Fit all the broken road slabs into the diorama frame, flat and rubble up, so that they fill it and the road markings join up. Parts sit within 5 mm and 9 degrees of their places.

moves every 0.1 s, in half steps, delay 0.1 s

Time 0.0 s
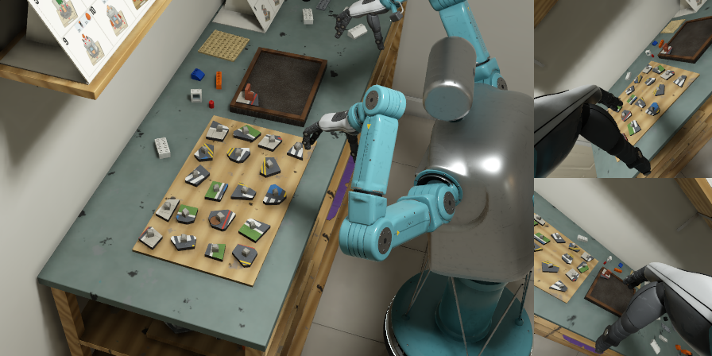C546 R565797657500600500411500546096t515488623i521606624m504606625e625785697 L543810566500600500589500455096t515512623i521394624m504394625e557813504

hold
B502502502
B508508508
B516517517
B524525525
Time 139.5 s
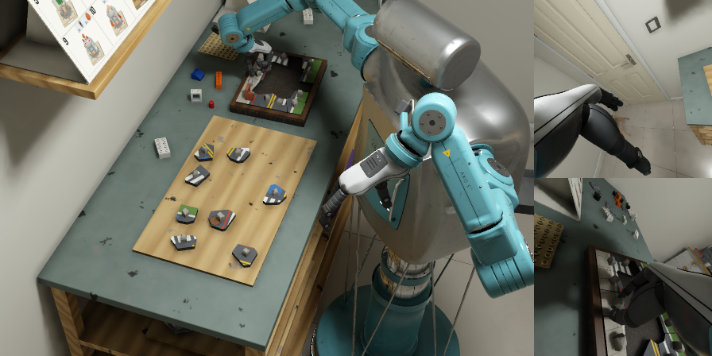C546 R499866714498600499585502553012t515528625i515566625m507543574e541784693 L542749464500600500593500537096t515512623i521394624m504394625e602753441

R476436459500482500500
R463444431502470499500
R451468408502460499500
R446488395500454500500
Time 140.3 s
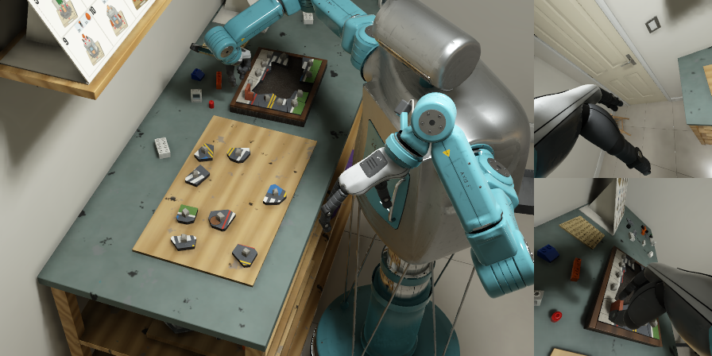C546 R482855680499600500548501588013t515527625i515567625m507543574e528782687 L542749464500600500593500537096t515512623i521394624m504394625e602753441

R454500388500454500500
R458500387498454501500
R460500386498456501500e435490442
R461500385500456500500e436488434
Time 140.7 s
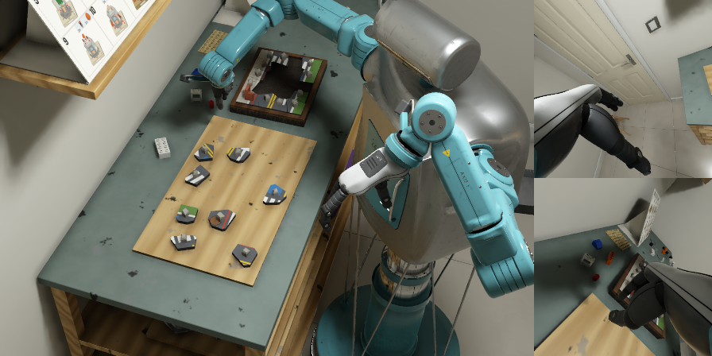C546 R472855656499600499515501599013t515527625i515567625m507543574e514781676 L542749464500600500593500537096t515512623i521394624m504394625e602753441

R461498385500454500500e442494433
R466500385499454498500
R468500384500456500500
R469500383498456501500
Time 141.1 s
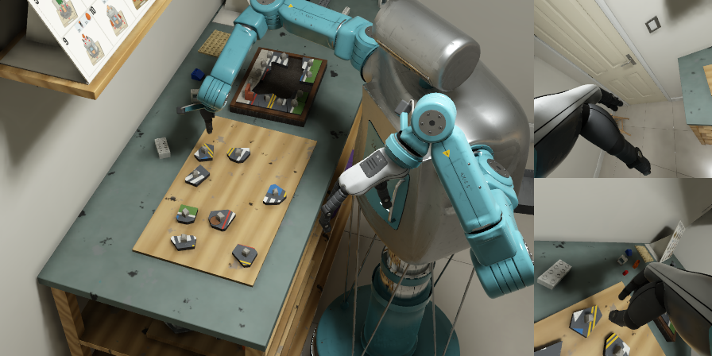C546 R464855631500600500482500598013t515527625i515567625m507543574e502781661 L542749464500600500593500537096t515512623i521394624m504394625e602753441

R473500381498454501500
R476500382500454500500
R477500381500454500500
R479502380498454501500
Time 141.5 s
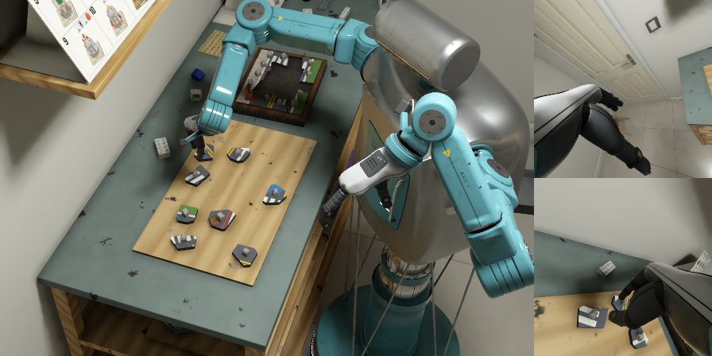C546 R458855605501600500450500587013t515527625i515567625m507543574e495781644 L542749464500600500593500537096t515512623i521394624m504394625e602753441

R482502381498454501500
R485512390498458501500
R488530405500464500500
R493542431501474502500
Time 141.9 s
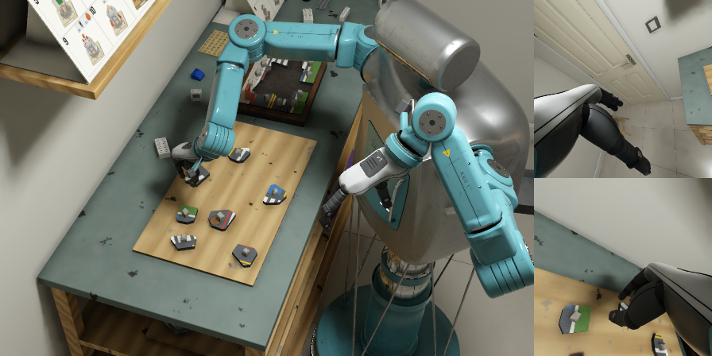C546 R454857581501600500425500566013t515527625i515567625m507543574e492783627 L542749464500600500593500537096t515512623i521394624m504394625e602753441

R496544463499486503500
R498532488498494501500
R499514498
hold
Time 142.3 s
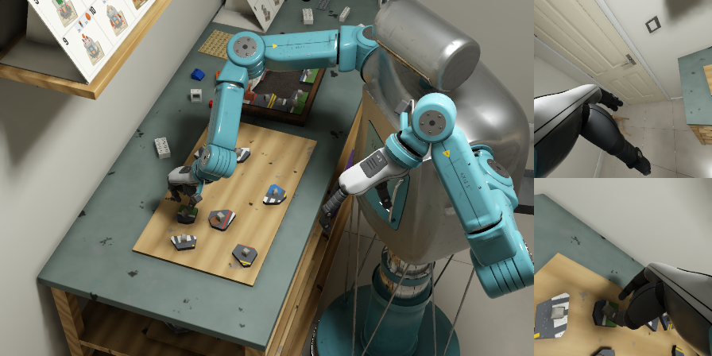C546 R454865573500600501419500558013t515527625i515567625m507543574e492787623 L542749464500600500593500537096t515512623i521394624m504394625e602753441

hold
hold
R500500500
R500508500
R500522500
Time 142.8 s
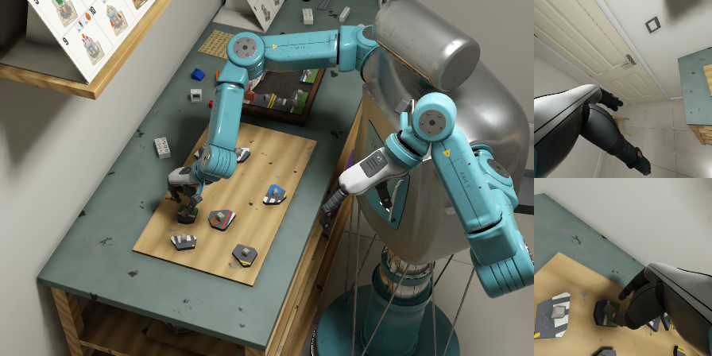C546 R454865573500600500419500558013t515527625i515567625m507543574e492787623 L542749464500600500593500537096t515512623i521394624m504394625e602753441

R500530500t500501500i500499500
R500530500
R500524500t500502500i501500500
R500514500498500501500t500503499i500499500m500500499
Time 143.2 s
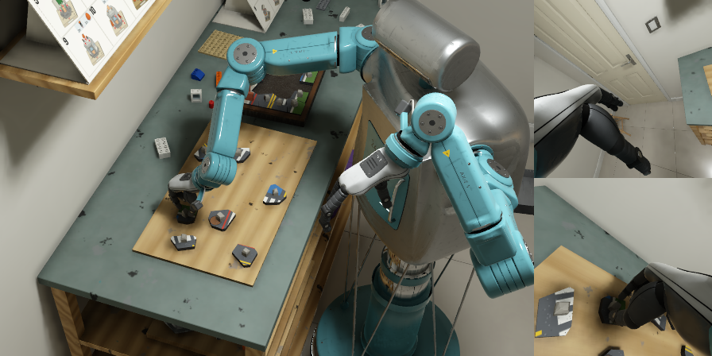C546 R454872573500600500419500558011t515528625i515566625m507543574e493791621 L542749464500600500593500537096t515512623i521394624m504394625e602753441

R500508500t500503500i500498500m499500500
Rt500505500i500496500
Ri500496500m500500501
Rt500505500i500496500
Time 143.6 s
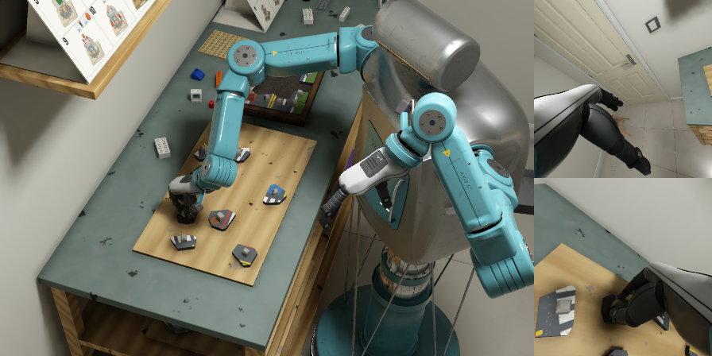C546 R454872573500600500419500558005t515533624i515562625m506543574e493791621 L542749464500600500593500537096t515512623i521394624m504394625e602753441

Rt500505500i500496500
Rt500505500i500495500
Rt500501500i500499500
Rt500501499i500499499m500500499
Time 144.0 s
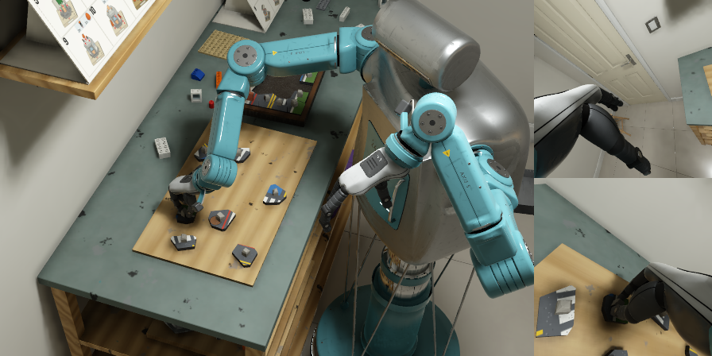C546 R454872573500600500419500558002t515535625i515561626m506543574e493791621 L542749464500600500593500537096t515512623i521394624m504394625e602753441

R500490500m500500498
R500468500
R498440510500502500500
R494416528500506500500
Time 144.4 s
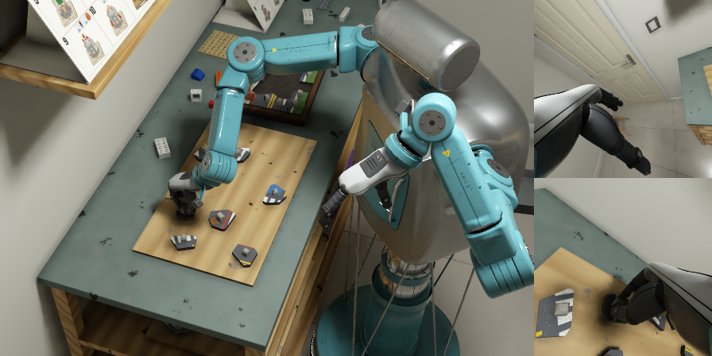C546 R453865574500600500419500559002t515535624i515561625m506543573e492787624 L542749464500600500593500537096t515512623i521394624m504394625e602753441

R491418559500514500500m500500499
R488438592502522499500
R489466615501528497500e514470581
R493486624499530498500
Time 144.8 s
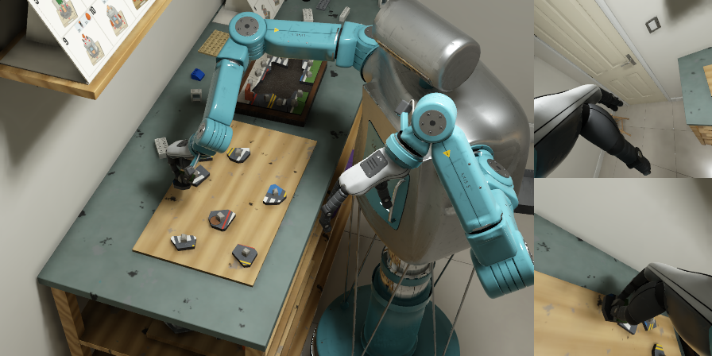C546 R451852595500600499431500572002t515535624i515561625m507543572e494779639 L542749464500600500593500537096t515512623i521394624m504394625e602753441

R501496629500530500500
R508502630502532499500
R516502628502532499500
R524500626502532499500
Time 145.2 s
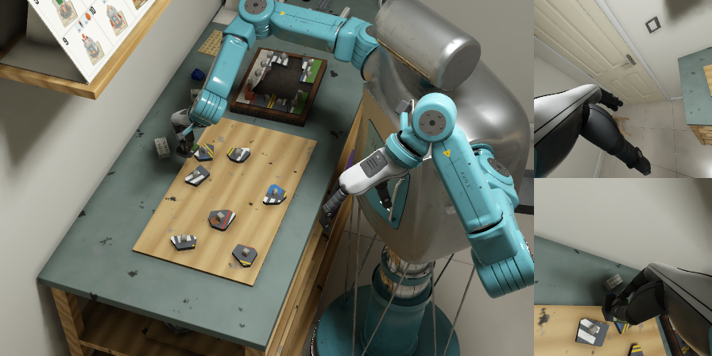C546 R453852620500600499447500585002t515535624i515561625m507543572e501778658 L542749464500600500593500537096t515512623i521394624m504394625e602753441

R532498624500532500500
R540500622500534500500
R547502618502534499500
R553500617502534499500
